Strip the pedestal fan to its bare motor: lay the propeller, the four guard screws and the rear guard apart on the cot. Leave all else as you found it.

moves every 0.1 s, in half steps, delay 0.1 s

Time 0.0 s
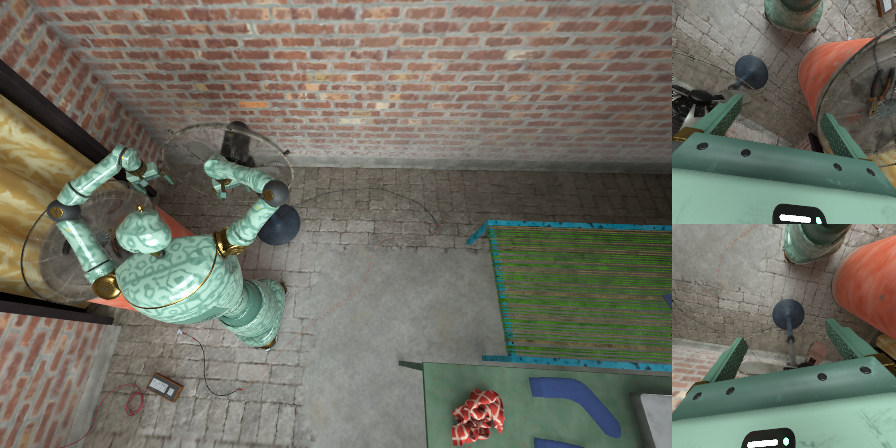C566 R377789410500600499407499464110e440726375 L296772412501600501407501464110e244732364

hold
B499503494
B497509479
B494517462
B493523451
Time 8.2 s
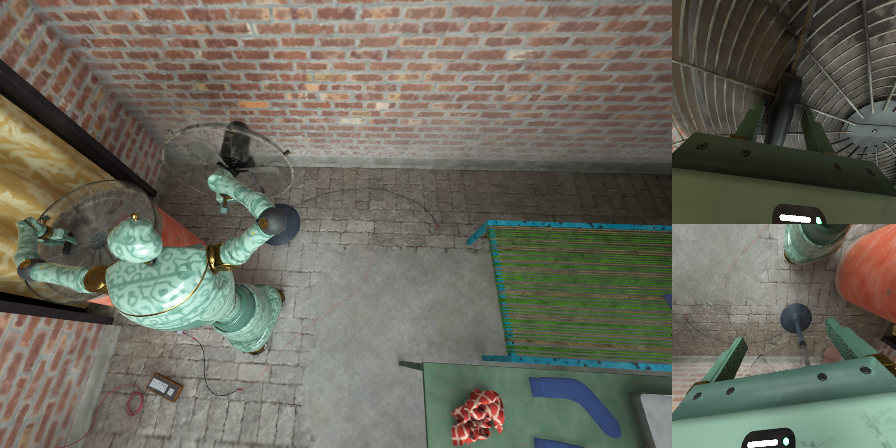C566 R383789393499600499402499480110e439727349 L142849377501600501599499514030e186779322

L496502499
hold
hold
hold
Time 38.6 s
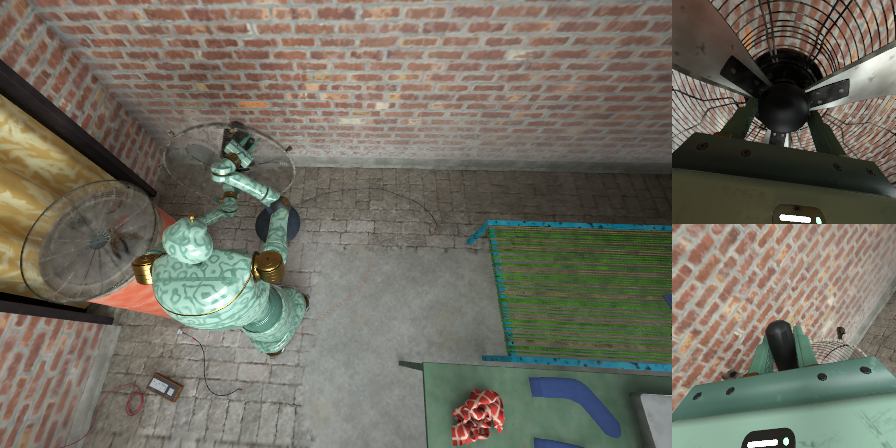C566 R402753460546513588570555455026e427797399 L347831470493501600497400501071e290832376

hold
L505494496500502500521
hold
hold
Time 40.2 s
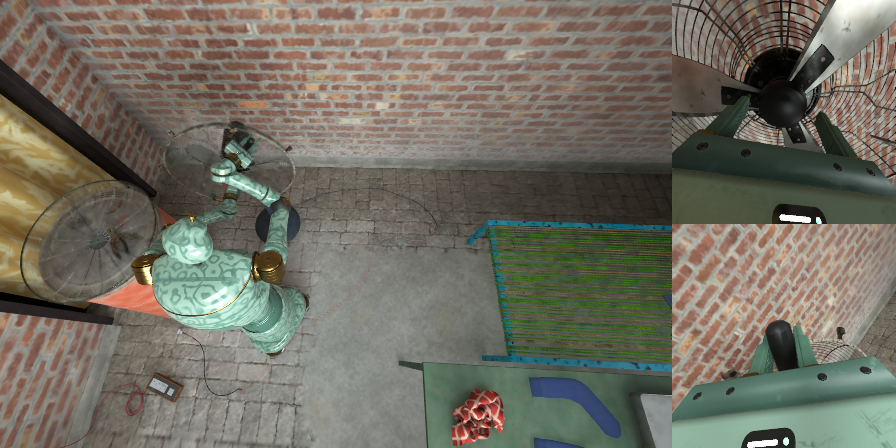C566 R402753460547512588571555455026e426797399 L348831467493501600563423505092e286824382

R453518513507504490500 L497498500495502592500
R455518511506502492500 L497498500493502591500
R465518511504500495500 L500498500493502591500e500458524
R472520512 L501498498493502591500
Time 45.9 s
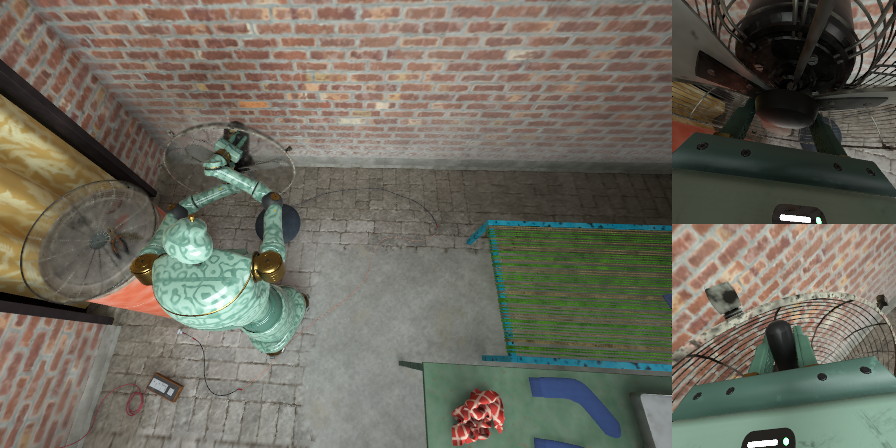C566 R381770479540514590581541457026e419790400 L346836472465559573589544507072e303804395

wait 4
R501498498
hold
hold
R500502500
R500504500
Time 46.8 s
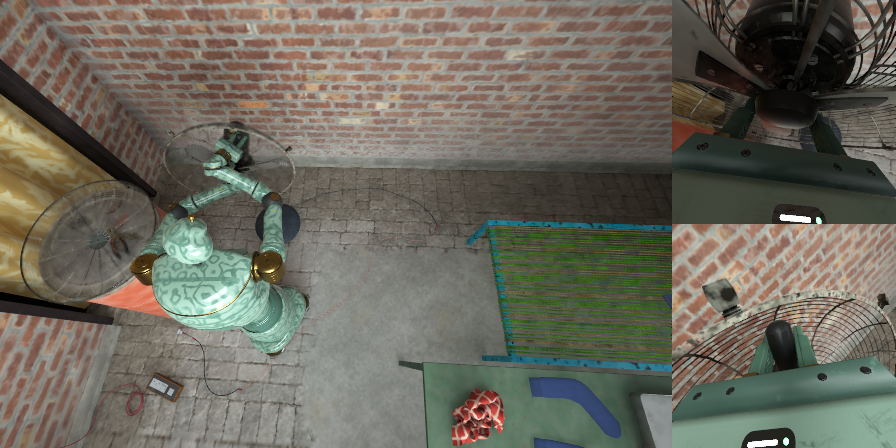C566 R381770479540514590581541457026e419790400 L346836472465559573589544507072e303804395

R500502500
hold
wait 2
R496500499
R494500498
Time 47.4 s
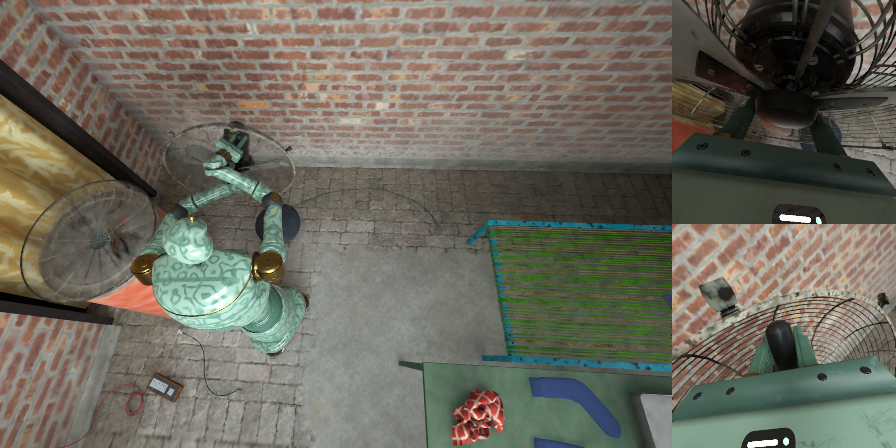C566 R381770479541514590581541457026e419790400 L346836472465559573589544507072e303804395

hold
R497502498
R497502498
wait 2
R496500499
R493500500
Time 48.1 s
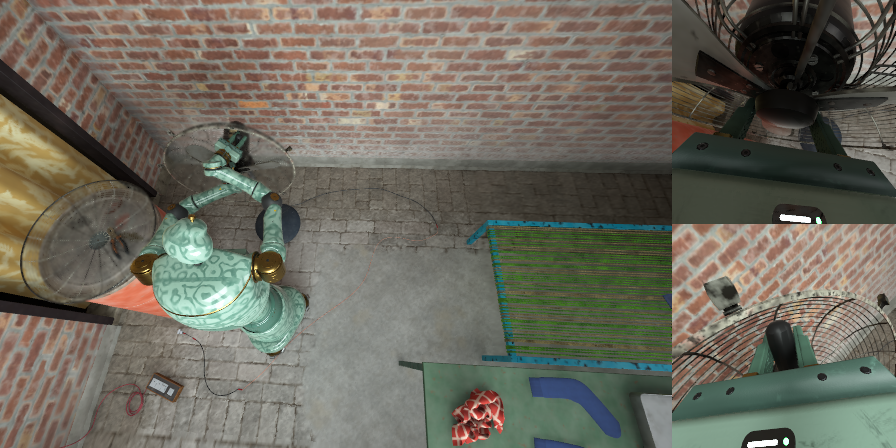C566 R380770479541514590581540457026e418790400 L346836472465559573589544507072e303804395

R494500498499498502500
hold
hold
R496502499
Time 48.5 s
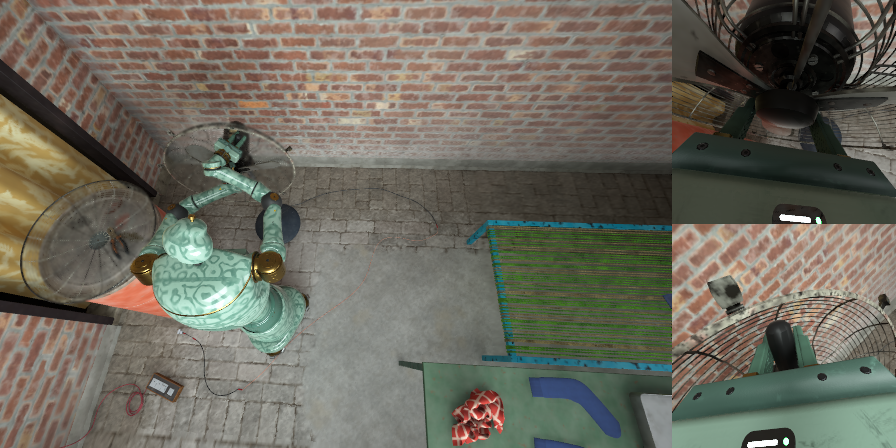C566 R380770479541514590581540458026e418790400 L346836472465559573589544507072e303804395

hold
hold
R494500498
hold
R494500498
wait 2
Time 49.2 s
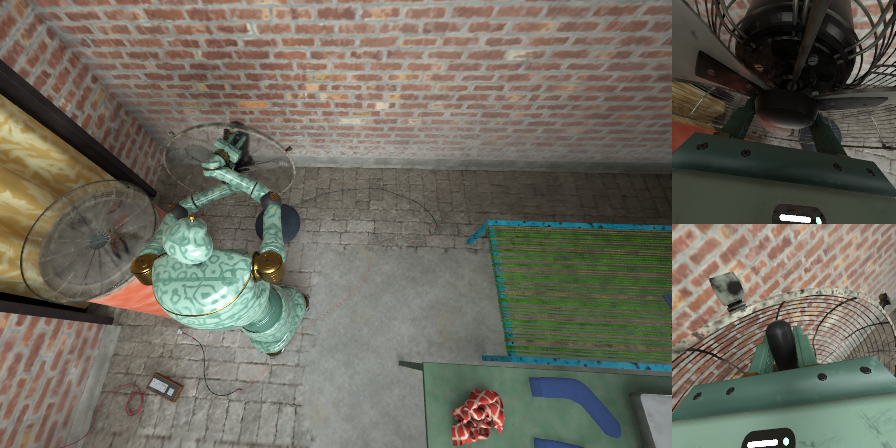C566 R379770479540514590582539458026e418789400 L346836472465559573589544507072e303804395

hold
R501500498
R503502500
R504504498
R504506498
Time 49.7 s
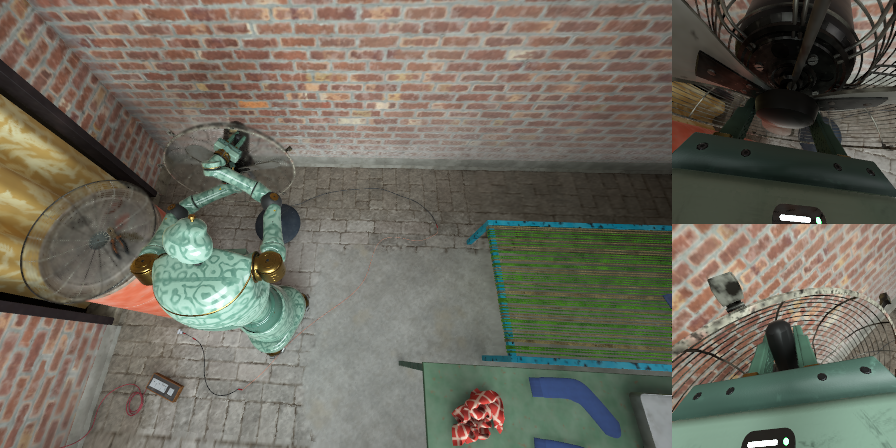C566 R380770479540514591581540458026e418790400 L346836472465559573589544507072e303804395

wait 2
R497504500498500499500
hold
L500498500501498498514
hold
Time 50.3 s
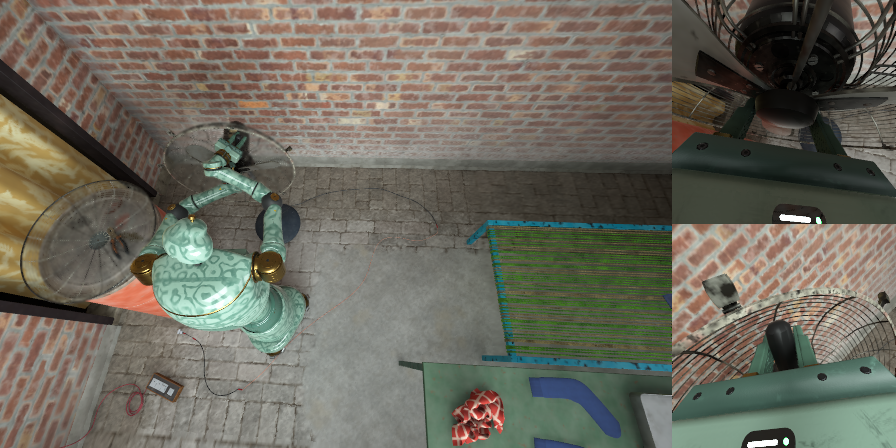C566 R380770479540514590581541458026e418790400 L346836472465559573590544507074e303804395

hold
hold
L500500497
L502496487
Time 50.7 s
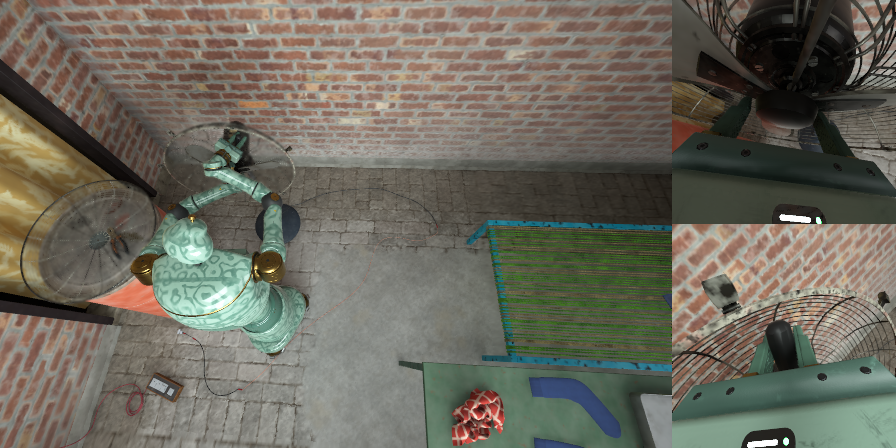C566 R380770479540514590581541458026e418790400 L346836472465559573590544508086e304805395

L504494474
L505494469
L507496470
L509500474498498496500
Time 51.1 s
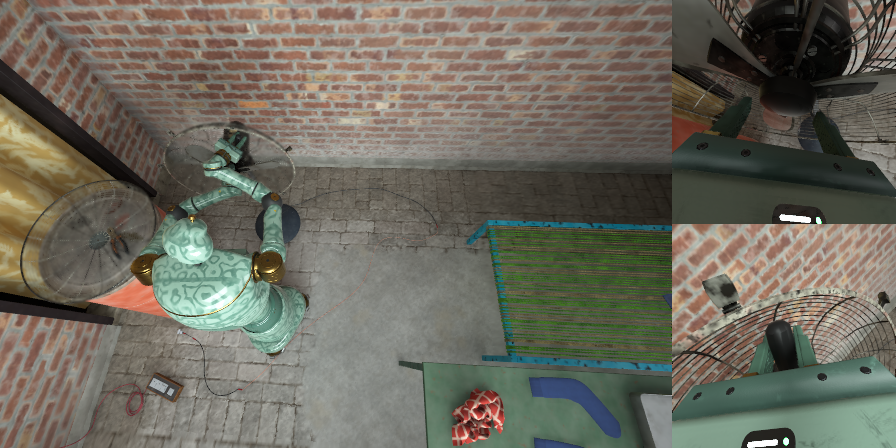C566 R380770479540514590581541458026e418790400 L347834466465559573590543508086e302807394

L510504480498498493500
L507502488499500494500
L501500496
hold
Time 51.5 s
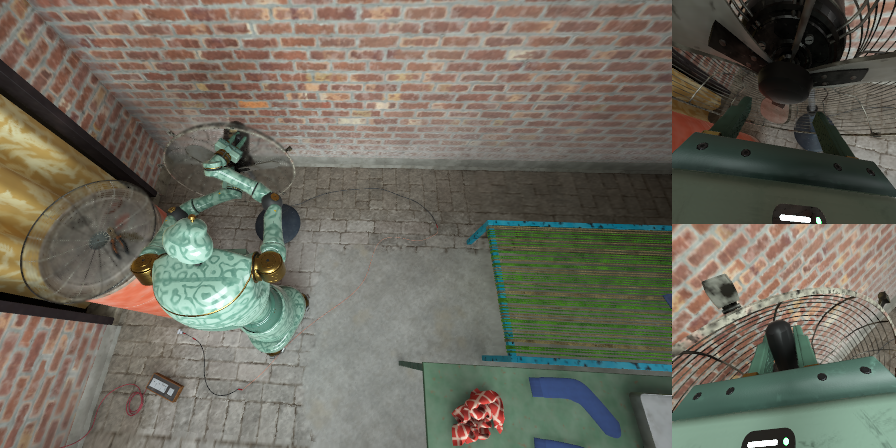C566 R380770479540514590581541458026e418790400 L349835463467561572591540508086e302808394

hold
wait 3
L499500502
hold
hold
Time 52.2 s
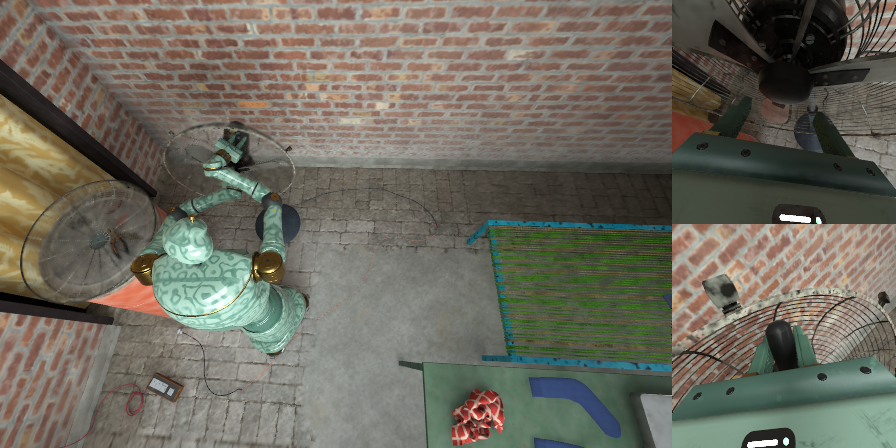C566 R380770479540514590581541458026e418790400 L348835464466561572591540508086e302808394

hold
L507508493496500485460e490500500
L515518486494498468460e481506496
L519524484493498463473
L521526485493500463500
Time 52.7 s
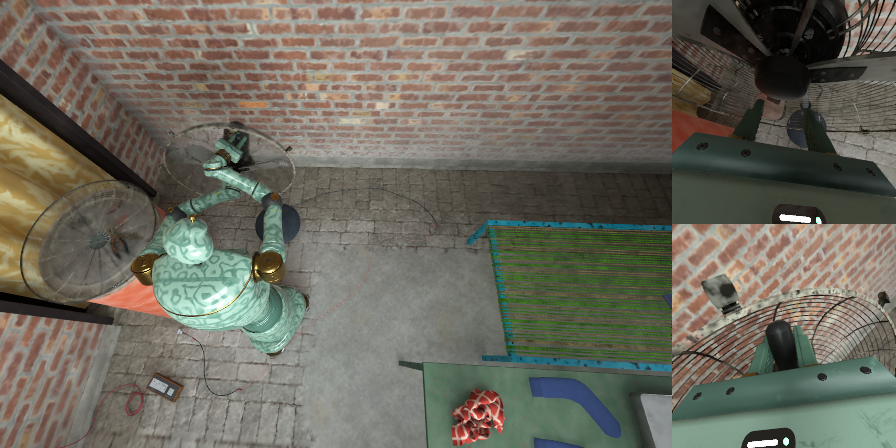C566 R380770479540514590581541458026e418790400 L351838462475567570596527508046e299810393

L519526487490500463500
L521524488490498463500
L521524488493498463500
L521524488493500463500
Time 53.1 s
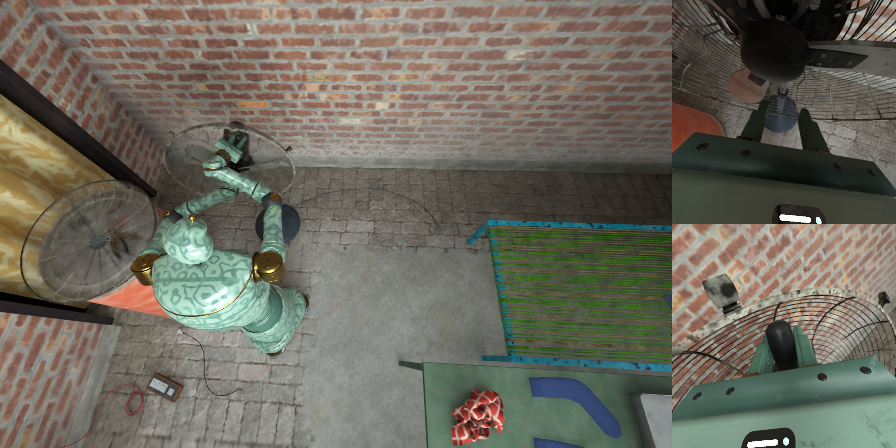C566 R380770479540514590581541458026e418790400 L355842460493575566600503508042e295812391

L522524486493500463500
L521522488493498463500
L521522488493498463500
L519522487493500463500
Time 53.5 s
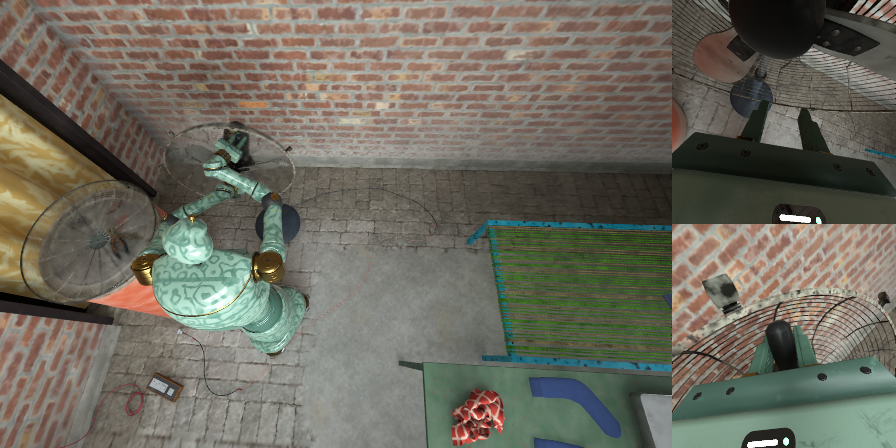C566 R380770479540514590581541458026e418790400 L360848457516577561596472510042e289819387

L522522486491500461500
L521520488491500461500
L521520488493500463500
L519518487493498463500
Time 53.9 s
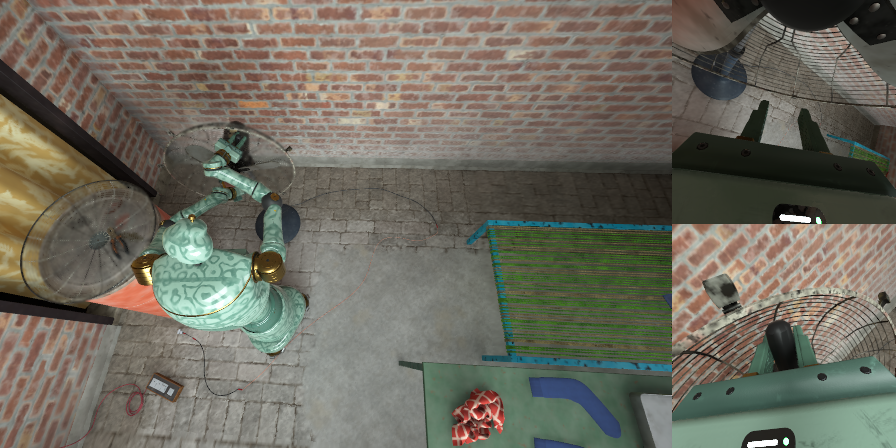C566 R380770479540514590581541458026e418790400 L365853454538573557584447512042e285824381

L521518488491498464500
L521516488491500464500
L518510489493498463500
L514502491493498463500
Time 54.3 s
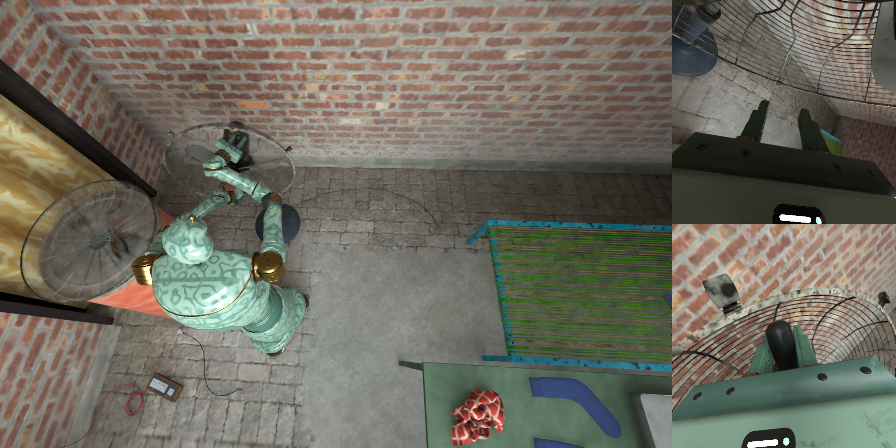C566 R380770479540514590581541458026e418790400 L369856452556564553566427517042e283830376

L512494494493498463500
L511484498493498463500
L508476499493496463500
L504468501493494463500
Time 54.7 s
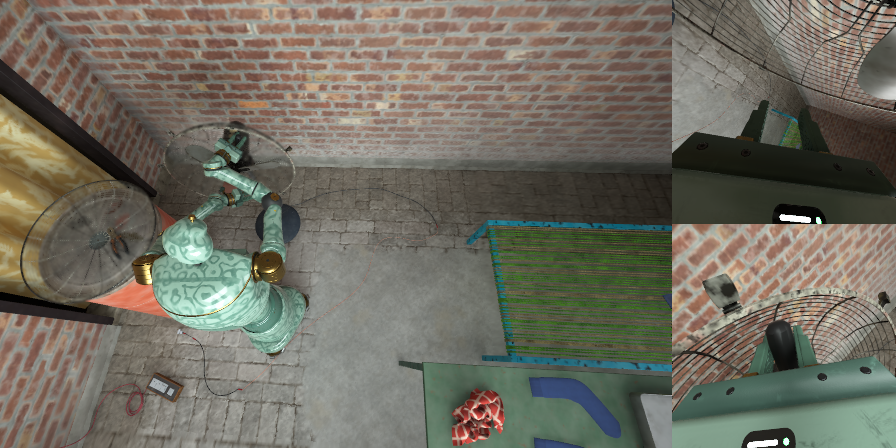C566 R380770479540514590581541458026e418790400 L372854451571548551544413522042e281832372

L500458503491494464500
L498450506491494464500
L496442509493494463500e494504491
L495438511493494463500e496506492
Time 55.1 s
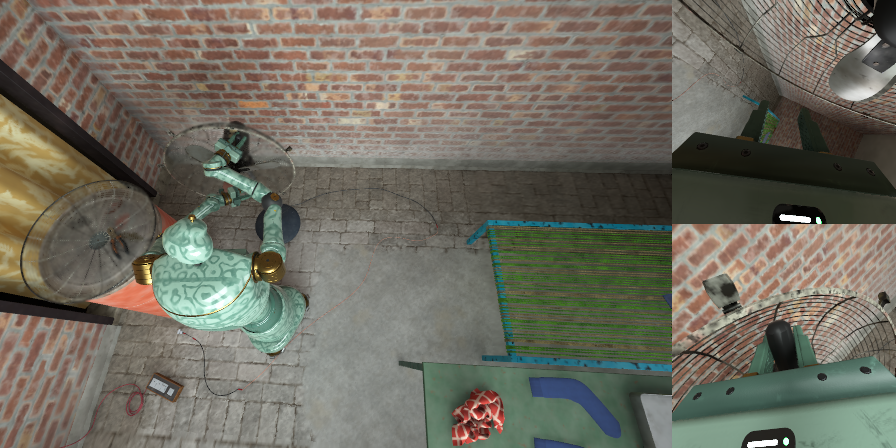C566 R380770479540514590581541458026e418790400 L372845452580531552517406529042e279833370

L493436510491494464500
L492436511491492464500
L492434511491492464500
L493434510491494464500
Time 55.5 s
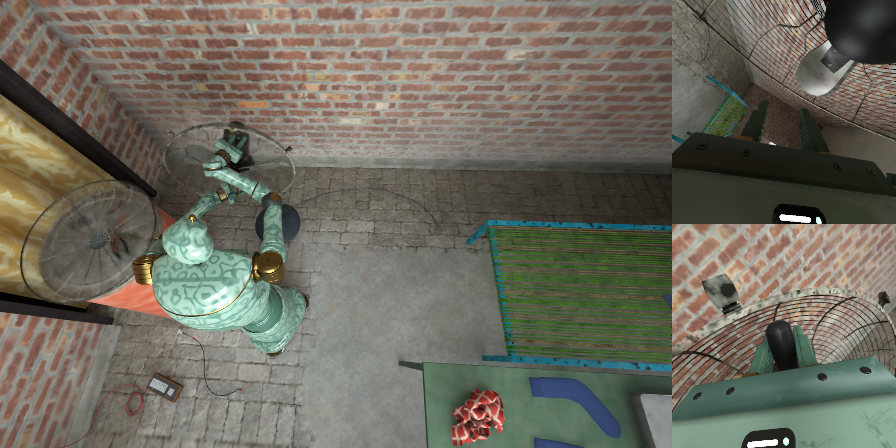C566 R380770479540514590581541458026e418790400 L370833454583514554493406535042e278834369

L493436510493494463500
L492434511493494463500
L490434510491494464500
L490434510491492464500
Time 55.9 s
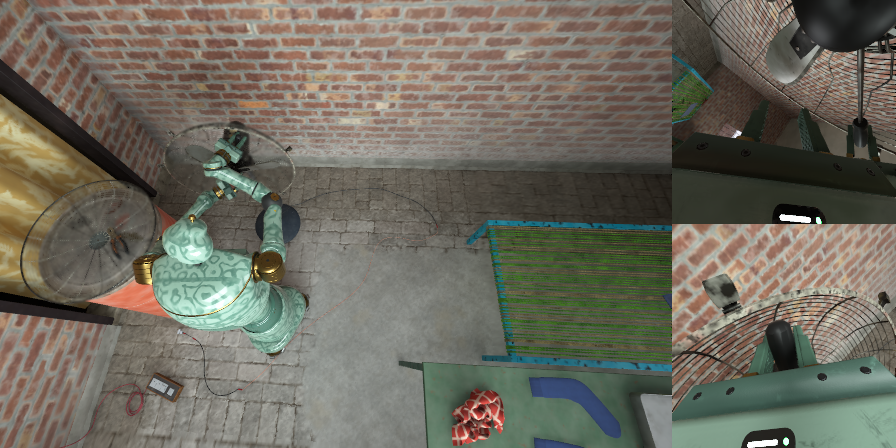C566 R380770479540514590581541458026e418790400 L368817456581492558463416540042e280835369

L489436512491492461500
L489436512493492463500
L489436512491492464500e524508500
L487434511491494464500e537516497
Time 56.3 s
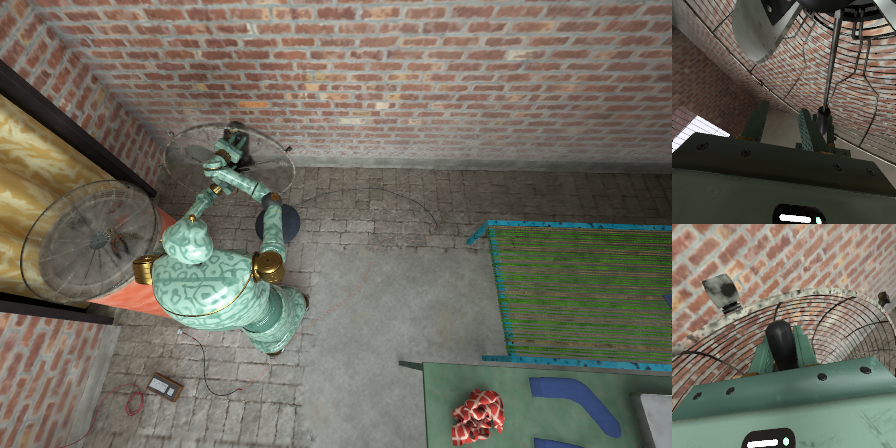C566 R380770479540514590581541458026e418790400 L366803459573475564440432542042e284837369

L490436510493494463500
L493440512493494465500
L500446520494494474500
L508456526496496482500
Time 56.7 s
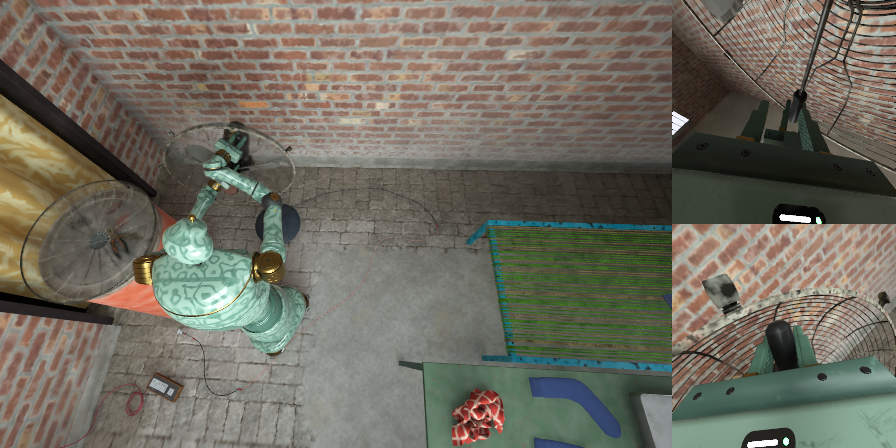C566 R380770479540514590581541458026e418790400 L364791461563462568424451543042e293840368

L519466531497498490500
L525474533
L519486521
L507496507
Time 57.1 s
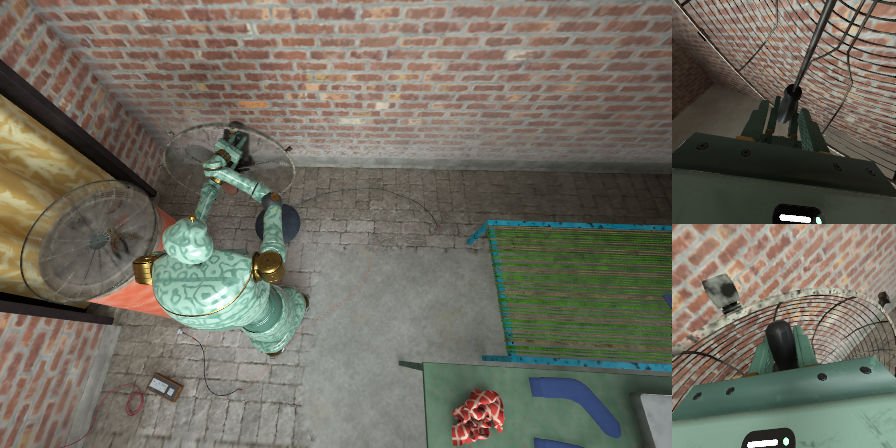C566 R380770479540514590581541458026e418790400 L368783468559458569420458543042e305837373

hold
hold
hold
L508492513500500500497
L516482526
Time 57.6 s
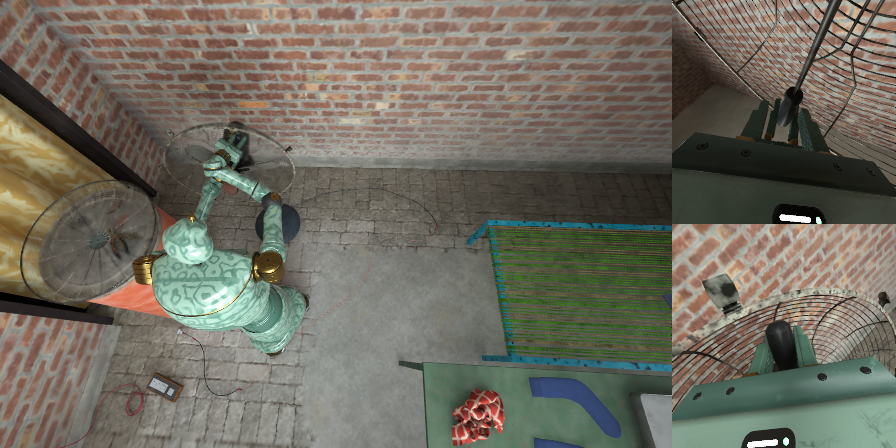C566 R380770479540514590581541458026e418790400 L369783469559459570420458543042e305836374

L518480533
L518482533
L521478532
L517482527e466436547
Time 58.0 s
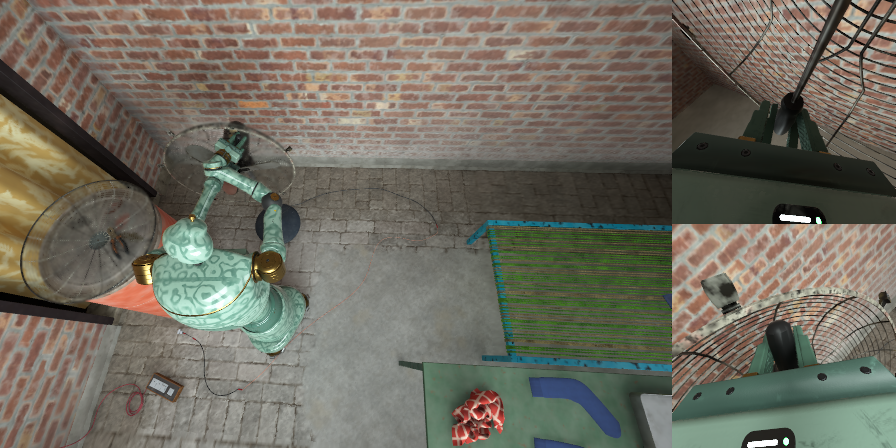C566 R380770479540514590581541458026e418790400 L373778475558458569420458543039e305828382

L509490519e459446537
R498502499 Le479476515
hold
L500500500
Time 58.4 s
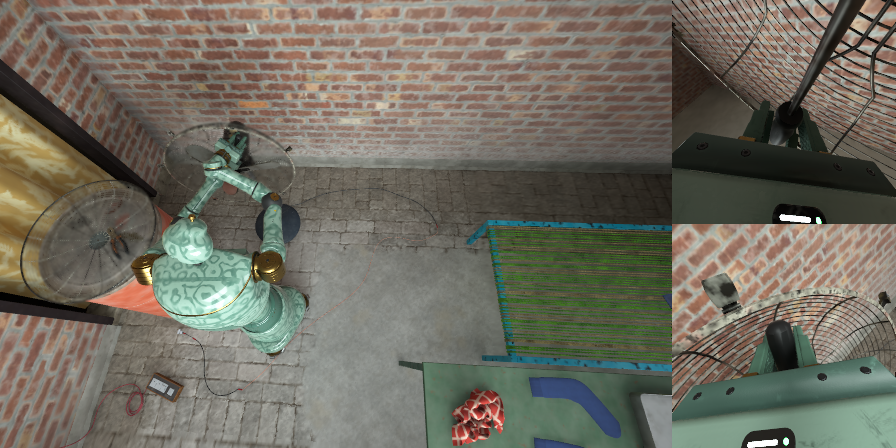C566 R380770479540514590581541458026e418790400 L375776479558458569420459543039e300821387

hold
hold
L498500499500500500461
hold
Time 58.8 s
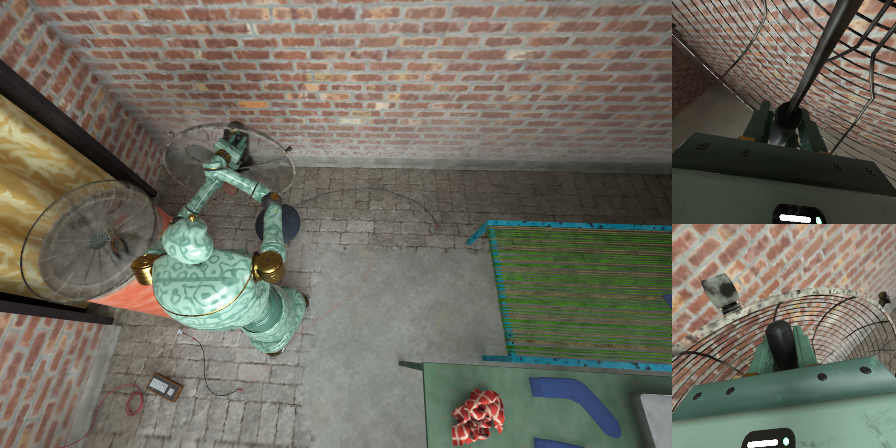C566 R380770479540514590581541458026e418790400 L375776479559458569420459543039e300821387

hold
hold
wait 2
R494502501504488498500 L498498499506488499500e521518491
R492502501510476497500 L496498502511476498500
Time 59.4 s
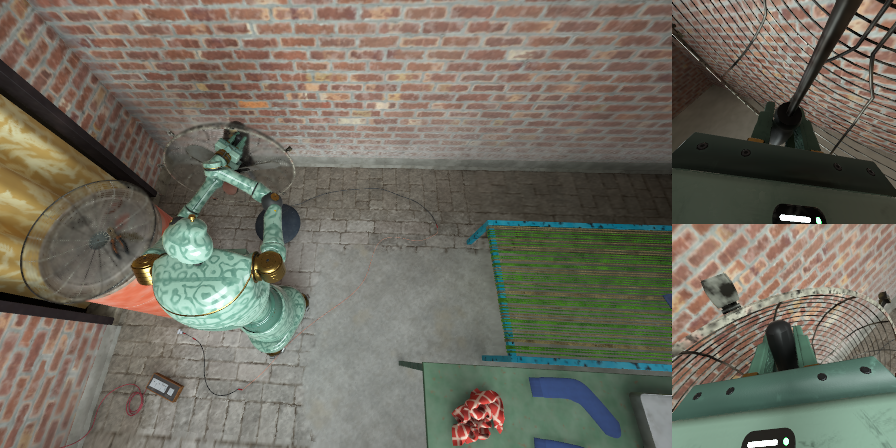C566 R380770479540513591581541459026e420790400 L375776479558458570419459542027e301822386

R492502501511470498500 L496500502514472498500
R488502503512470497500 L496498502514472498500
R486502502512470494500 L493498502514472498500
R486502502511472495500 L494500501513474499500
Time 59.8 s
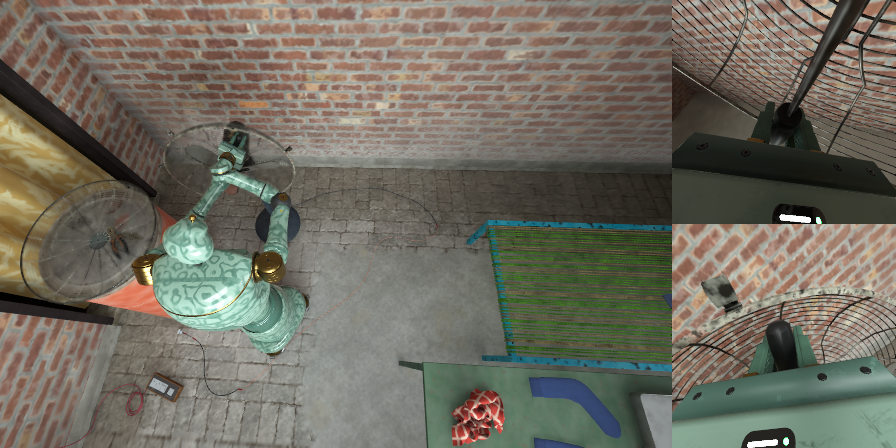C566 R379770479521504598588544479026e432791400 L374776479542450576412456520027e308826384

R489504502508480496500 L496500502508482499500
hold
hold
hold
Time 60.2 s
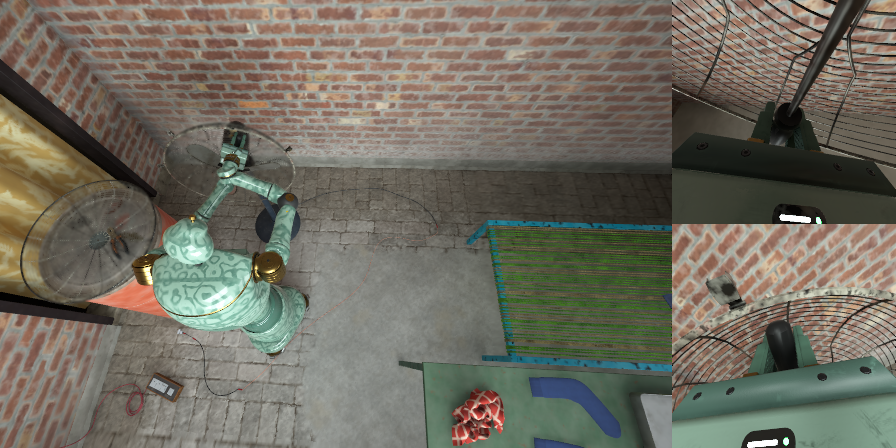C566 R378769480512500599589543489026e436791400 L373776479534446577410457510027e311826383

L500502500
R493506500501494498500 L500502500502496501500
R490506500504484498500 L497500500504488501500
R487504501508476496500 L496500502510478500500
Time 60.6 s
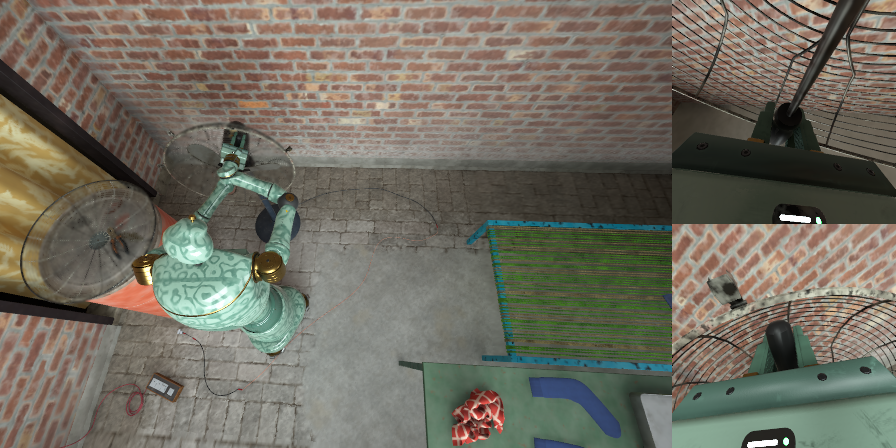C566 R378769480510498599590543491026e438790400 L373776479533445577410457507027e312827383

R486504499511470495500 L496500502513474499500
R487504498511472495500e549486491 L496498499513476499500
R487506498506482495500 L497500500507484500500
hold
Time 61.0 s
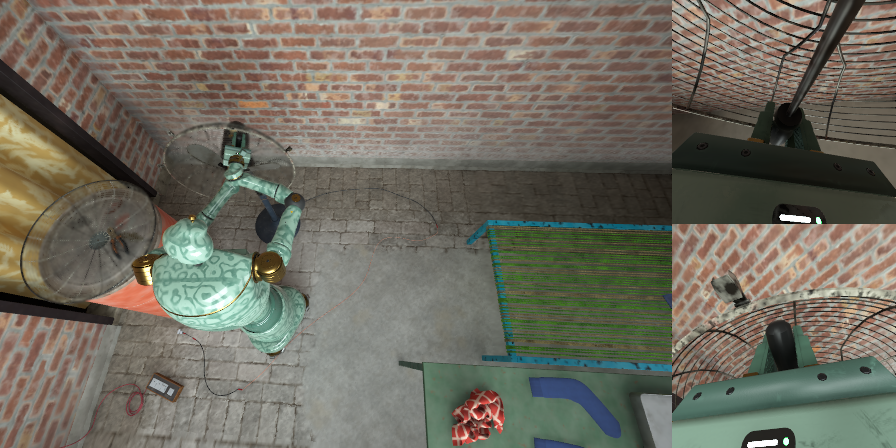C566 R377769480496491600590543508026e445789399 L372775479521440577410457492027e316826383

R491508499500494497500
R491508499
hold
R491508499500494497500 L499500502502496501500
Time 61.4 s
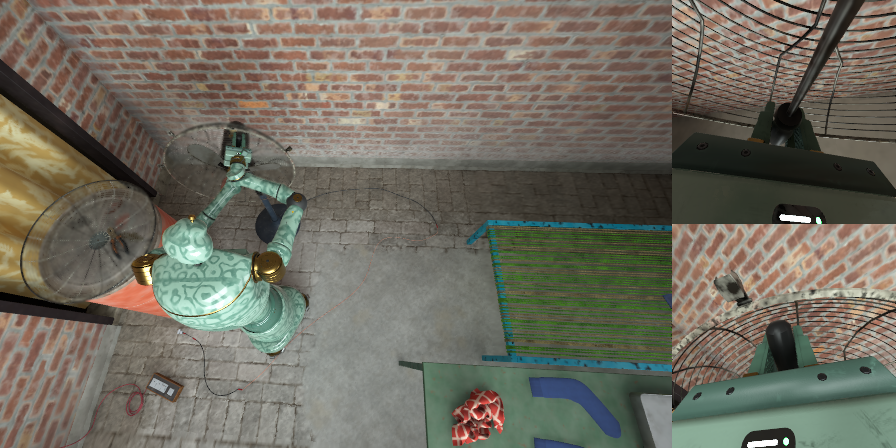C566 R377769480493490599590542511026e447788398 L372775479519439577410458488027e317826383

R488506499505482496500 L496500502507484500500
R486504499511472495500 L496498502513474499500
R485504497514466495500 L496496502514468498500
R486502495512466494500 L496494499514468498500
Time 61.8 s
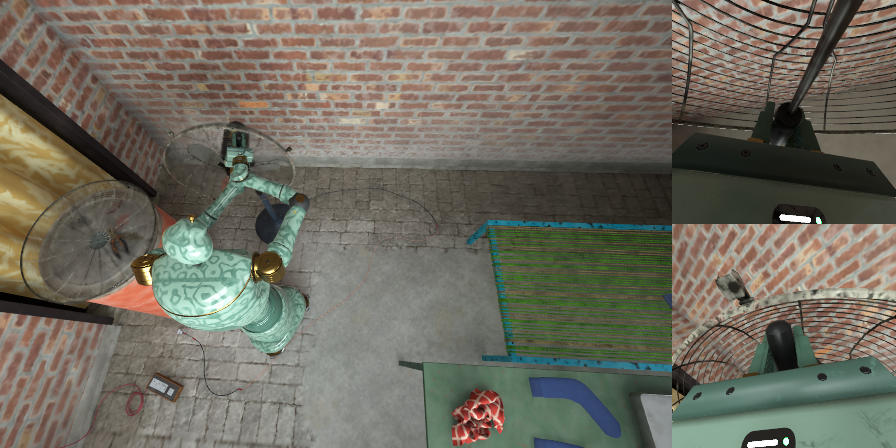C566 R376768480483485597588541522026e451788397 L371775480511435575412459477027e321825383

R487498491514466495500 L498490496516468499500
R488498489515466496500 L498490496516468499500
R490500490514466495500 L500490497514468501500
R490502490511470495500 L498490499513470499500
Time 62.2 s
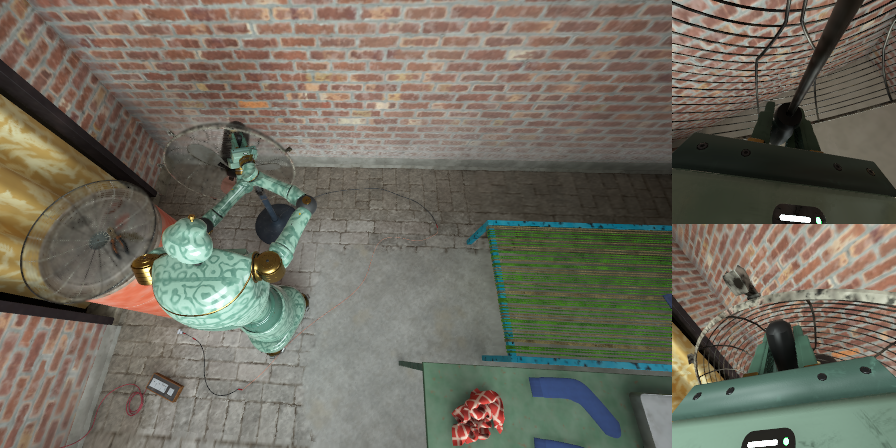C566 R374767479457474587580535550026e460789394 L370775479490426566421466450027e333816385

R491504491508482496500 L500492497507482500500
L501492498
hold
hold
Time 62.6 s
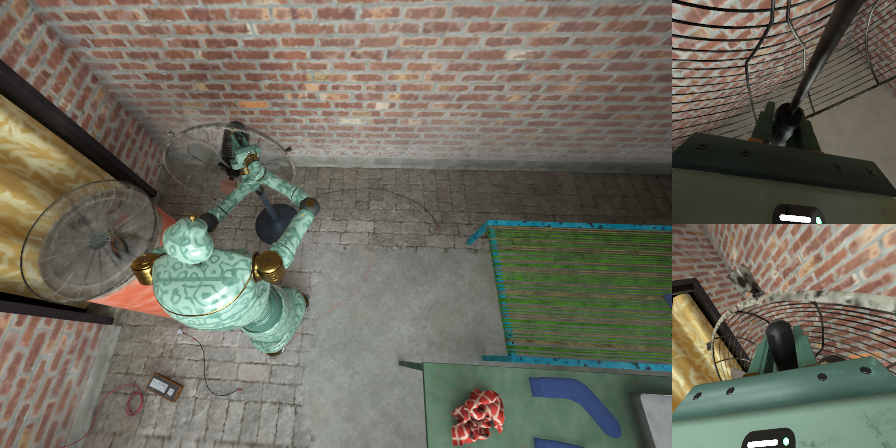C566 R373767479448470580574531559026e461790393 L369775479483423561426469440027e338811386

R500504497 L502496501
R500502497 L500500503
R500500497 L499500502500500503500
hold
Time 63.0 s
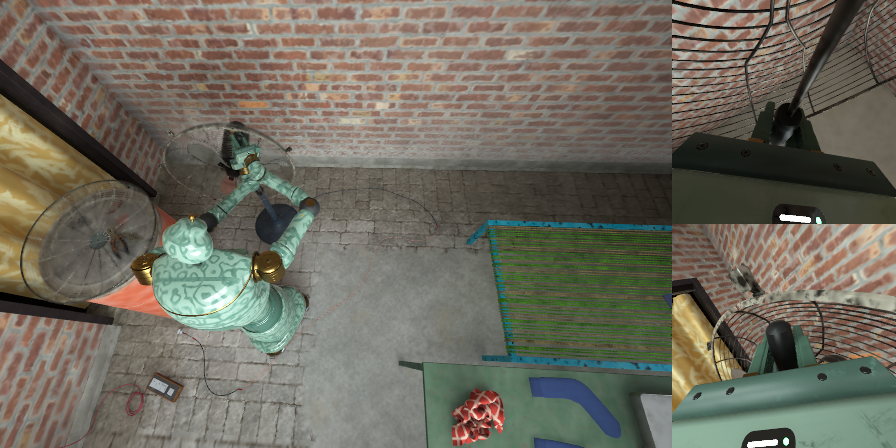C566 R373767479448470580574531559026e461791393 L369775479483423561426469440027e338811386

hold
R500500497 L499500502
R498502499 L497502500
L497502500
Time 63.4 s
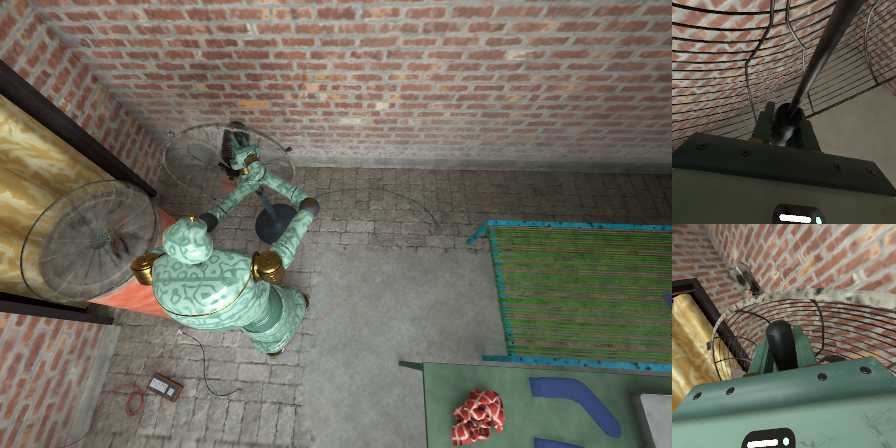C566 R373768479448470580574532560026e461791393 L369776479483423561426469440027e338811386

R500500497
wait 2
R502492497 L503494500
R506486495 L506490499
R507486490501500498500 L506488495
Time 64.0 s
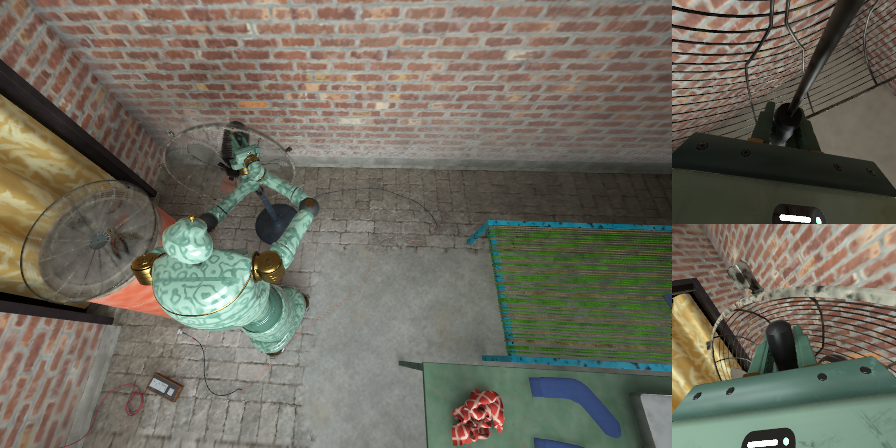C566 R373768479448470580574531559026e461791393 L369776479483423561426469440027e338811386

R505488486504500498500 L504490491503500502500
R505492484506500499500 L503492490505502504500
R506494482506502499500 L505494489505502504500
R506494482506502499500 L504494488505502504500
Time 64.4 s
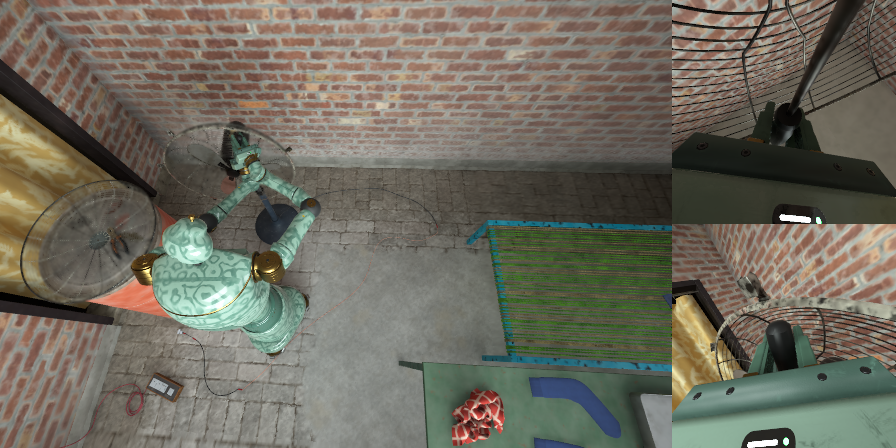C566 R375765477449468580574530560026e462791392 L370773477484421559426470440027e337812385

R506494482506500499500 L504494488505502504500
R502496487 L503496492
L501498498
R501498496501500498500
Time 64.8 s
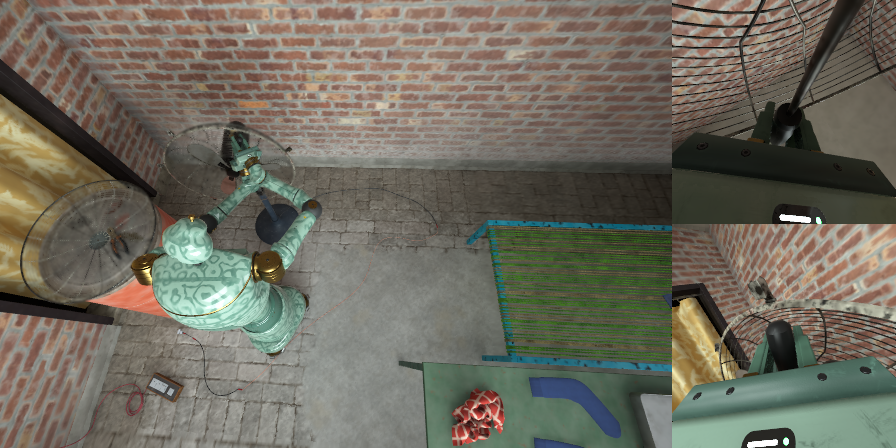C566 R375765474450465579575529560026e463792391 L371773475485419557426471440027e337813385

hold
hold
R500498497501498498512
hold
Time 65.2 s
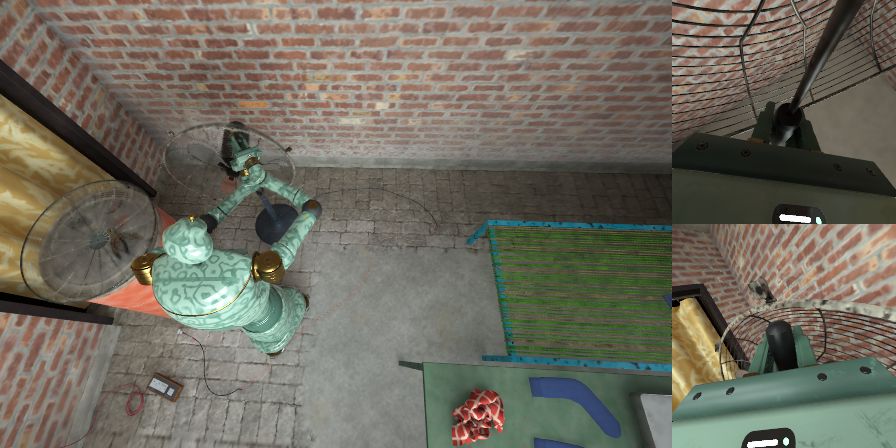C566 R375765474450465579575529560026e463793391 L371773475485419557426471440027e336813385

R501500498500500497500
hold
R500498497498502499500
R500498500493508500500
